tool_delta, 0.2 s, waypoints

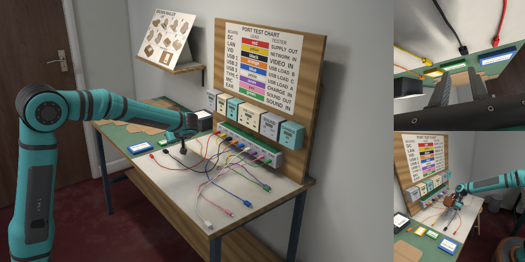R -114 699 1329, -34 68 65, -88 1 -47, 31. Base. Camera 781, 0 44 90, 100 1 0

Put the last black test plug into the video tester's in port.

R496510512493500494500 B500500500
